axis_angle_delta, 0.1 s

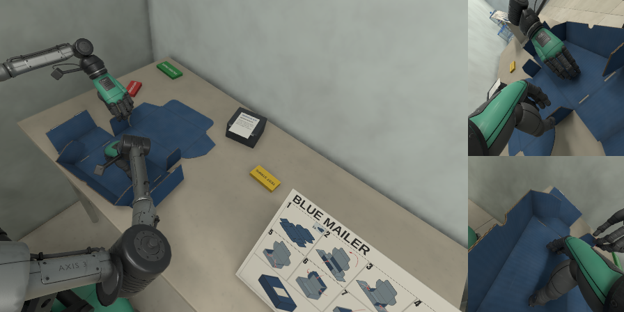R 454 6 16, 5 0 -100, 12 99 0, 96, tips 15 -12 123, 21 106 124, 4 106 125, -13 107 122, -28 105 102. L 575 135 89, 9 0 -100, 15 99 1, 24, tips 15 -28 124, 21 -66 125, 4 -68 125, -13 -66 122, -28 -68 109. Base. Camera 137 -512 775, 59 25 -76, 52 -84 13

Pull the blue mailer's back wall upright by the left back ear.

right position: -0.1 -0.1 -0.9; rotation: -0.99 -0.15 -0.01 0.8; thumb: 0.0 0.0 0.0; index: 0.0 0.0 -0.1; middle: -0.1 0.1 0.1; ring: 0.0 0.0 0.0; little: 0.0 -0.1 0.0
left position: 0.0 0.0 -1.1; gripper: 1.7; thumb: 0.0 -0.1 0.0; index: 0.0 0.2 0.0; middle: -0.1 0.1 0.0; ring: 0.0 0.1 0.0; little: 0.0 0.0 0.0
base: 0.0 0.0 0.0
